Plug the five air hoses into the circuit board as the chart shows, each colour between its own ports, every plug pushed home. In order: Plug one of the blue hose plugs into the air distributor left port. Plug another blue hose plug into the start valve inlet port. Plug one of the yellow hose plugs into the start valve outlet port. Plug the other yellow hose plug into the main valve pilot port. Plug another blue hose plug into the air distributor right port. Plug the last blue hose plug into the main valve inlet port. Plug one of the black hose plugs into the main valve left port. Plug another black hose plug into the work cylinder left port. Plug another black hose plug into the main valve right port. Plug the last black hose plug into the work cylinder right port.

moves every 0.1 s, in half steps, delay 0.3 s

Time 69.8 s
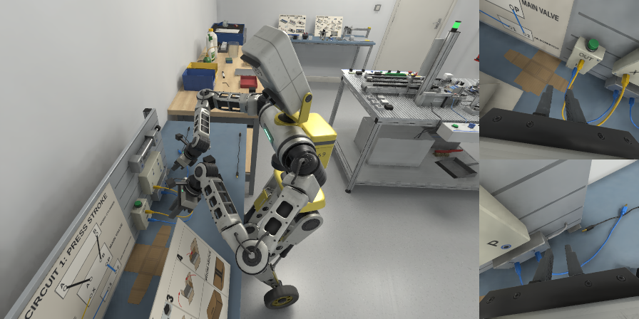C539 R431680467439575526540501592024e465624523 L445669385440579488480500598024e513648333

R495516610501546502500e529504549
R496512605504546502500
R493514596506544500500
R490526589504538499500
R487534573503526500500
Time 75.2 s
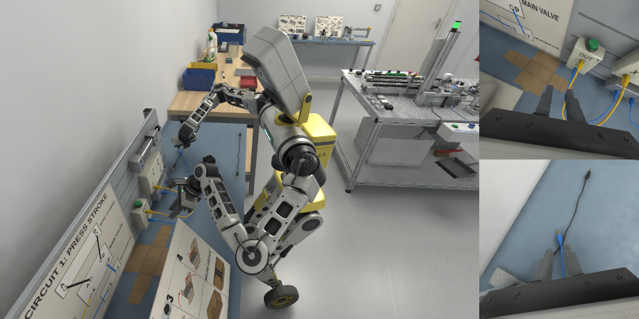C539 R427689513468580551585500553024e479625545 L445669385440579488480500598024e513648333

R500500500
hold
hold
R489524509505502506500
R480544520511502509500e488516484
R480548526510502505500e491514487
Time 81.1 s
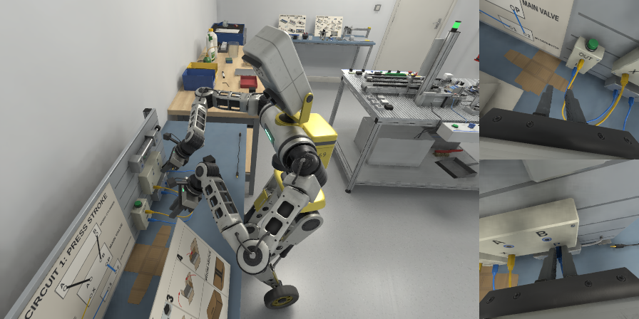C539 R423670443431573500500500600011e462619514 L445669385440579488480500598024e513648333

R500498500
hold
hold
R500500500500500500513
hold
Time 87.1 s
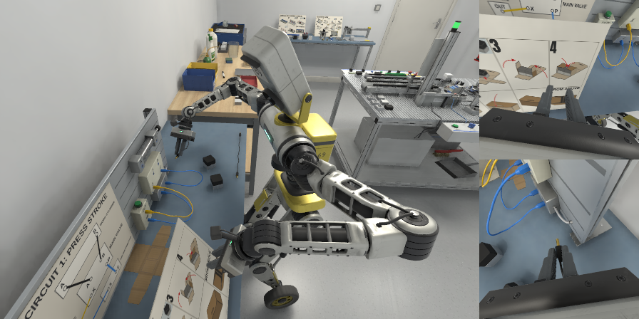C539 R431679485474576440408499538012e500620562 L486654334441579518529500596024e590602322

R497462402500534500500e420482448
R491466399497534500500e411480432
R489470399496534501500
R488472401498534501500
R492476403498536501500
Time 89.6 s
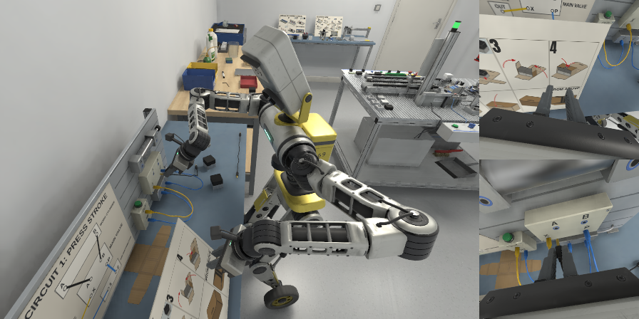C539 R431658425435576502503500600012e460611496 L486654334441579518529500596024e590602322

R474498501
R474498501500500503500
R473498502
R470500502
R469500504498502507500
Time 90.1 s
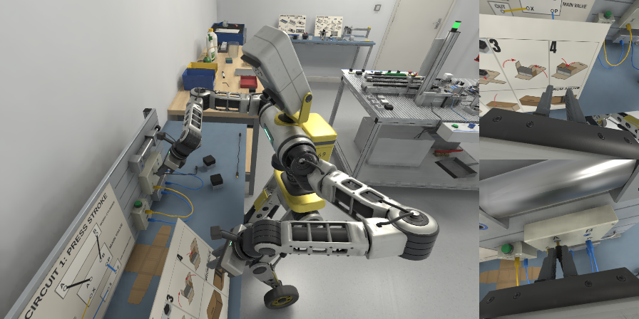C539 R424658426435576503504500600013e460612496 L486654334441579518529500596024e590602322

R466502503499502511500
R466502503
hold
R474502504
R476502503
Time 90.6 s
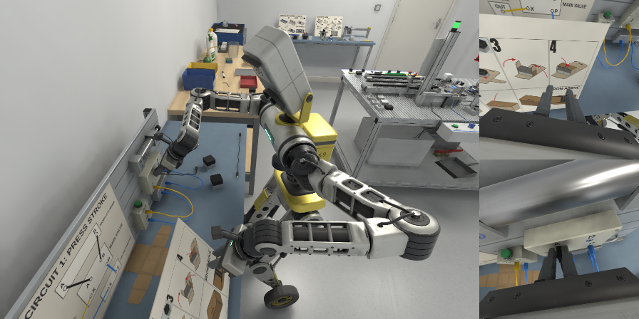C539 R422658426434575503504500600013e460612496 L486654334441579518529500596024e590602322

R486500502498502504500
R496498501498502501500
R498496501
hold
hold
R498498501500500500512
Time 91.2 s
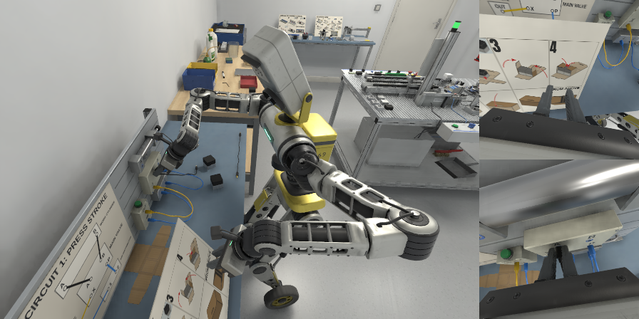C539 R422658426435576503504500600012e460612496 L486654334441579518529500596024e590602322

hold
hold
hold
R507486499 L495500512499504498500
R517464498 L486496536499510496500
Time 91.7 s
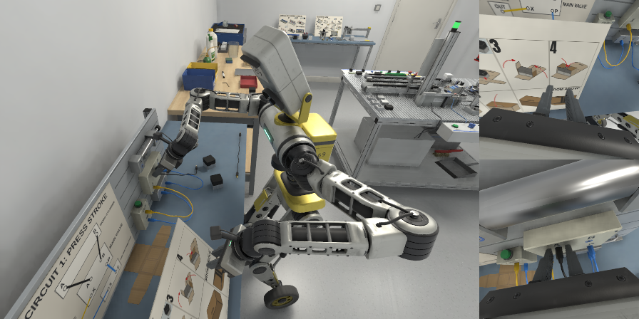C539 R422658426435576503504500600024e460612497 L486654334441579518529500596024e590602322

R527454516499496498500 L476494561499516496500
R536460548498486494500 L469494583498520494500
R533480580498476491500 L463494601496524493500
R523508599496472490500e533506641 L463496609496528493500
R514528610496470490500 L461498611496528493500
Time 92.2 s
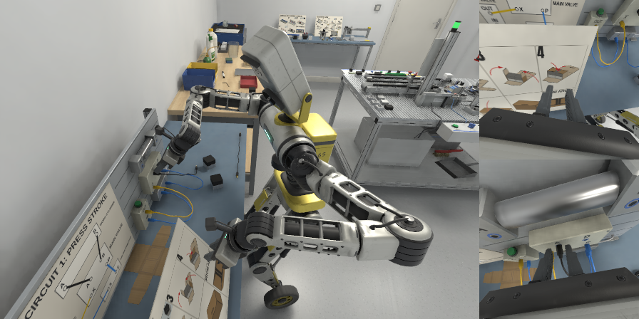C539 R426651428435576500502501600024e461608503 L482653343445581522538500593024e581606317

R509534614498472491500 L463500612495528494500e356588496
R504536614499472496500 L464504614496528495500
R497536612499472498500 L467508614497528497500
R489536613500472500500 L470512614497528497500
R482532614501472502500 L472514614496528498500
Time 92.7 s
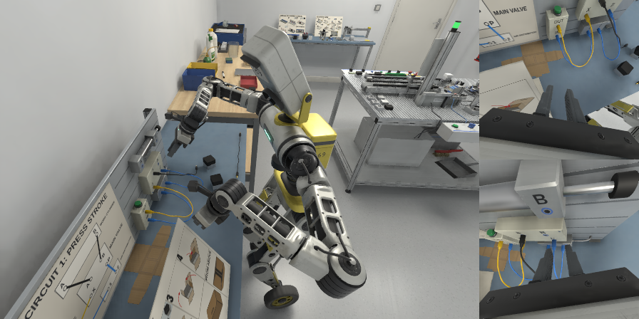C539 R431654456443580482476505597024e476613541 L472652373457585531560501580024e545628313

R477532613501474502500 L475516615497528500500
R471530613503474503500 L476520616497528500500
R471528607504474505500 L478524615498528501500
R473524597504476505500 L481526615500526500500
R477518581504480505500 L485526614501524502500
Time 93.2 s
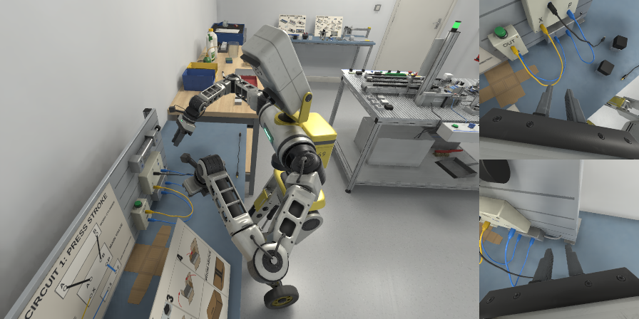C539 R427664487449580468452505588024e501618562 L464656404469587538579501561024e513638329

R483514563503486503500 L488528614500522503500
R489510539503490503500 L491530614500520503500
R495504515 L492530616501520504500
L494532614504518505500
L495538613505516503500
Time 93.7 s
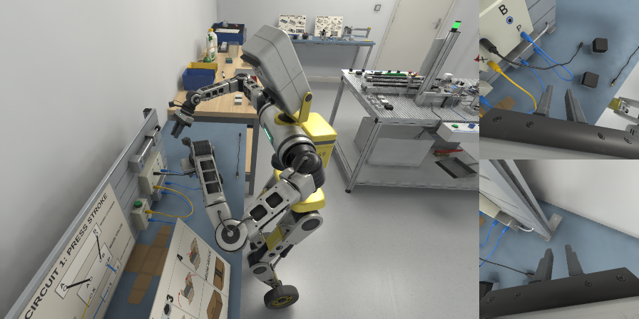C539 R420669509453579461437501578024e509619565 L459664436477587543591503542024e495643352

R500500500 L491548606511518504500
L485558593518522503500
L478568569521522500500
L475576548521520497500
L478570533516514497500
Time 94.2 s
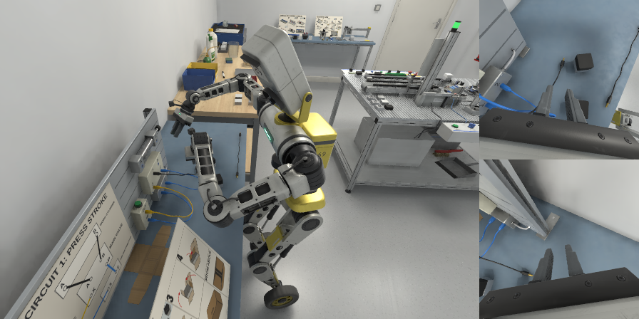C539 R420669510453579461436500577024e509619565 L457675466483584551597504525024e489648373

L485556526509508498500
L493534519
L497514508503500500500
hold
hold
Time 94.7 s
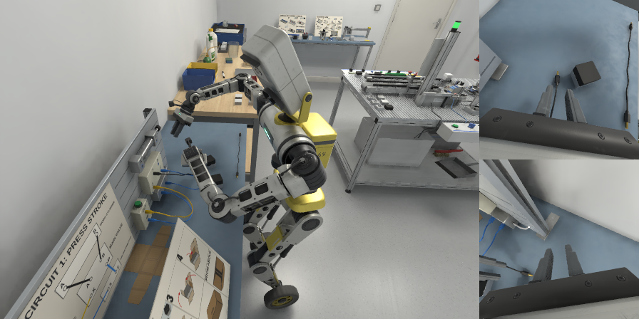C539 R420669510453579461436500577024e509619565 L452692478493577563599500511024e492656382

hold
L496520514500490500500
L492538531501482502500
L493542535501486502500
L494538529500494500500
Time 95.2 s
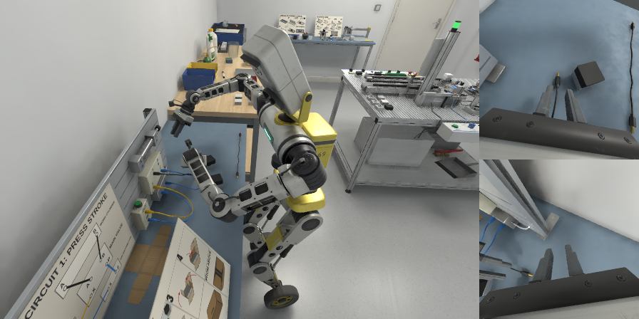C539 R420669510453579461436500577024e509619565 L451693479492577564599500512024e493657382

L494528521500498500500
L498520515
L499510508
hold
hold
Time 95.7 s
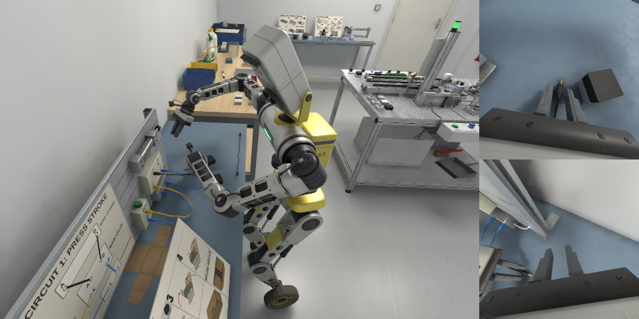C539 R420669510453579461436500577024e509619565 L450703486487576563598500520024e495660390

hold
L499500498500500500476
hold
hold
hold
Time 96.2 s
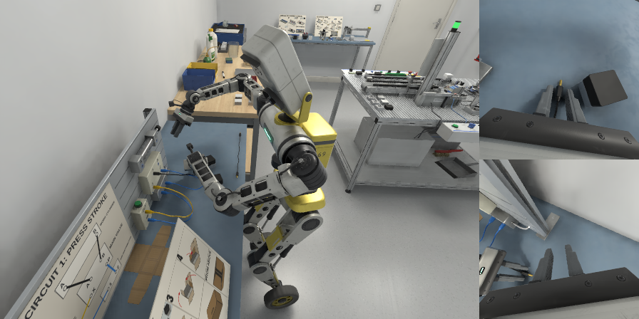C539 R420669510453579461436500577024e509619565 L450703487487576563598500520013e495660391

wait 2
L500476497500496500500
L501450489500492500500
L500428473502482499500
L500418455503474500500
L501416443503466500500
L500420436504462499500
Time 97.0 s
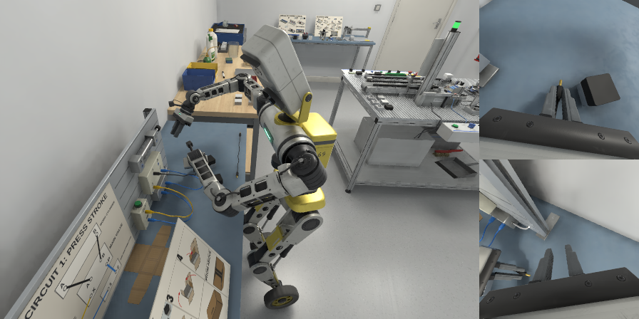C539 R420669510453579461436500577024e509619565 L450696485484576563597500525012e493657386

L500422431504460499500
L501426425503460500500
L498428422503460500500
L496432419504460502500
L493434413504462505500
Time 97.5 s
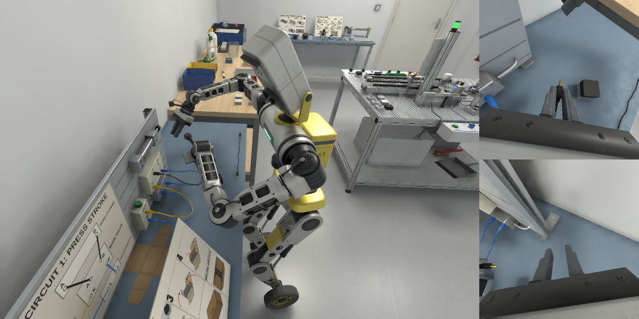C539 R420669510453579461436500577024e509619565 L450674468463574557583499556012e493654370

L492434409502464506500
L488434407502464506500
L482436407502464506500
L478438408502462506500
L478440411502462506500
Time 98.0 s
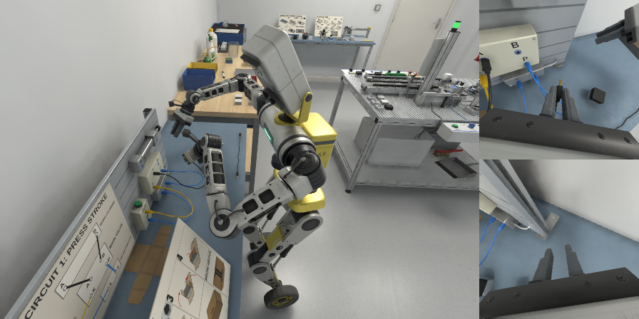C539 R420669510453579461436500577024e509619565 L449655445442570542558499581012e495649357

L479444412501458507500
L476450415500456506500e496454474
L464462425500460506500e498448470
L453474440500466506500e499450477
L452490463498478504500e498468489
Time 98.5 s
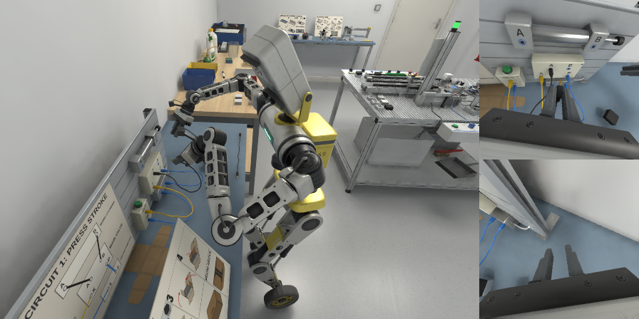C539 R420669510453579461436500577024e509619565 L444639420426565519525499597012e496640349

L456502483498490501500
L473506497
hold
L500500500
hold
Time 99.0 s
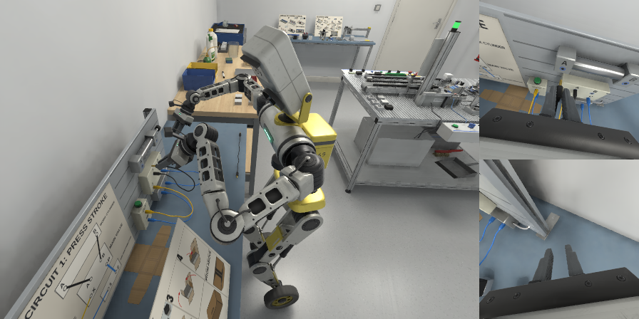C539 R420669510453579461436500577024e509619565 L432635409422563502503500600012e495633346

hold
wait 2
L487500501501498502500
L472500501
R500500500 L469500504
L473498502
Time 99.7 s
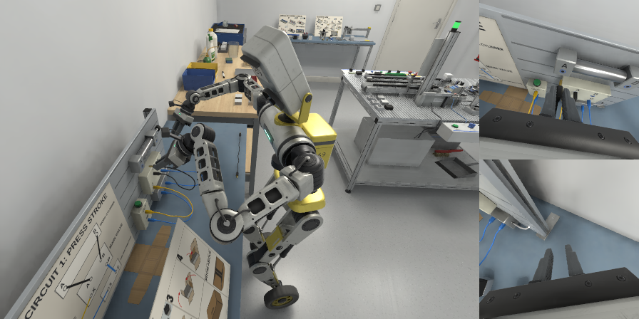C539 R420669510453579461436500577024e509619565 L432635409422562502503500600012e495633346

L477498501
L476498500
L473496500
L473498500498498504500
L473500500499498508500
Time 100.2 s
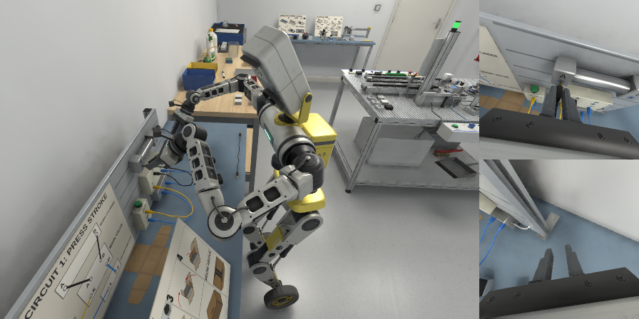C539 R420669510453579461436500577024e509619565 L425635409422563502503500600012e493632349

L467502499501498510500
L470504499501500507500
L475504498501500507500
hold
L482504497
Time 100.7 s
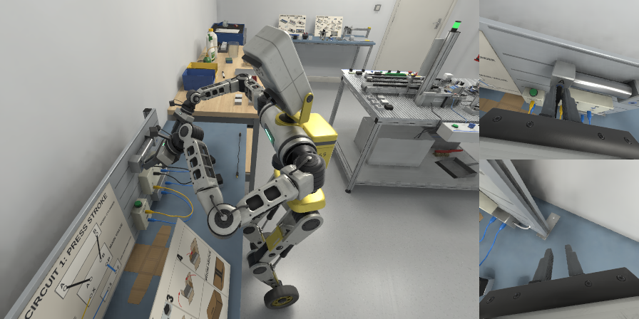C539 R421669510453579461436500577024e509619565 L421635410421561502502500600013e493632350

L492502499500498500500
L502500499500498497500
L504500499
hold
hold
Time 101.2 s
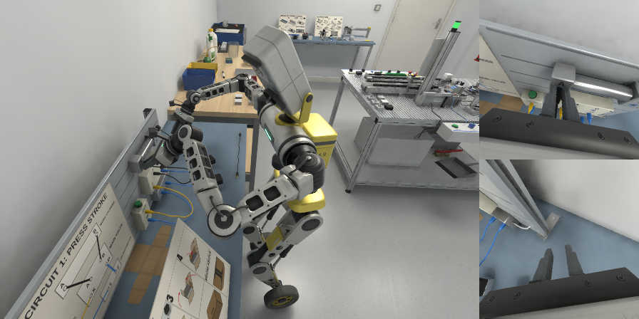C539 R420669510453579461436500577024e509619565 L421635410421561502502500600012e493632350

L503500497499500498512
hold
hold
hold
hold
hold
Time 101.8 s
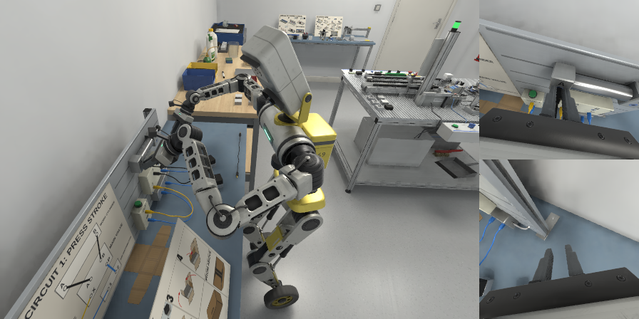C539 R420669510453579461436500577024e509619565 L421635410421561502503500600012e493632349

hold
hold
R502508493499496498500 L508486501
R506522476499486496500 L521464500
R511534464498474494500 L540446497502502499500
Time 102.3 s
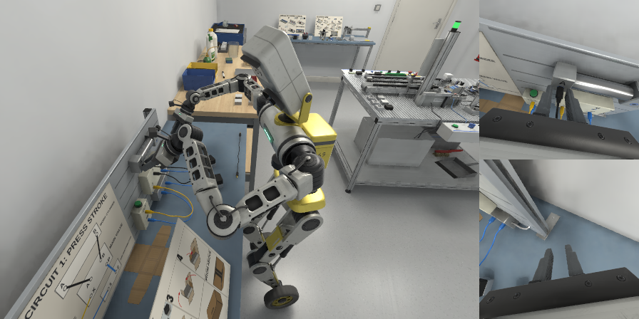C539 R420669510453579461436500577024e509619565 L422635409421562502502500600024e493632349

R517544456496462495500 L560436487500506494500
R526544454494454500500 L576464471498514489500
R535538458491450502500 L584522456497522481500
R550532467488450505500 L582570447497524479500
R570524474485450508500 L573592447497520479500
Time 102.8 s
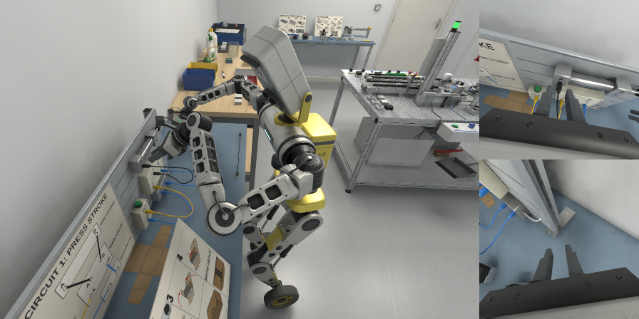C539 R424678501468579447417504556024e504621563 L435623406424565506508500600024e495626345

R590518485485456508500 L566598453497518481500
R608514490487462506500 L558594460495514486500
R621510495488470505500 L547578469496510490500
R625508500490478504500 L537558478499508493500
R626508502489486502500 L522538486
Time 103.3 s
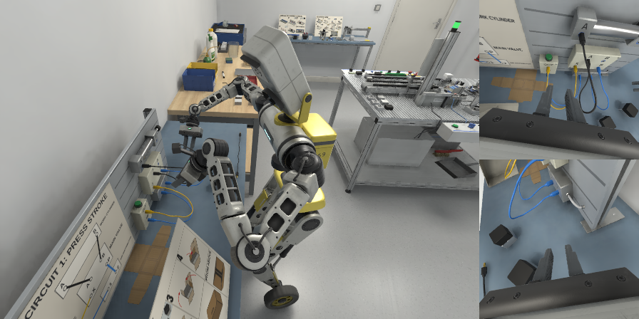C539 R445685495490570429401503517024e510622566 L454646393438577516525500597024e515638327

R626508502490490501500e590476512 L509516495499502498500e515504492
R623508501491494502500 L502504499
R622510497491498502500
R617518491493500501500
R602524480494500502500
